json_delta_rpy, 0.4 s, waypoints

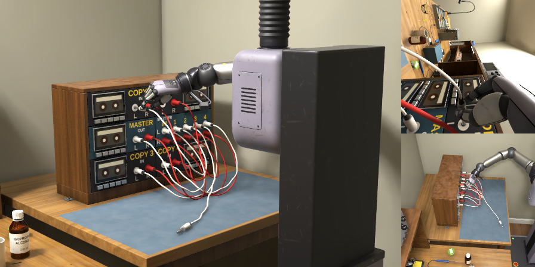R 588 -78 1067, 63 32 -71, 0 91 41, 2, tips 13 30 105, 13 51 106, 6 38 53, -8 36 47. Base. Camera -802 1023 1334, 71 -68 -19, -69 -72 0

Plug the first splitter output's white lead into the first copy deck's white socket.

{"arm": {"position": {"x": 19.9, "y": 0.0, "z": 0.5}, "rotation": {"roll": -0.1, "pitch": 0.3, "yaw": 0.0}, "grip": 0.00, "thumb": {"thumb_x": 1.9, "thumb_y": 14.1, "thumb_z": -5.0}, "index": {"index_x": 2.0, "index_y": -15.1, "index_z": -5.0}, "middle": {"middle_x": 0.0, "middle_y": 0.0, "middle_z": -0.1}, "ring": {"ring_x": 0.0, "ring_y": -0.2, "ring_z": 0.3}}, "base": {"forward": -0.1, "left": 0.0, "turn_left": 0.0}}
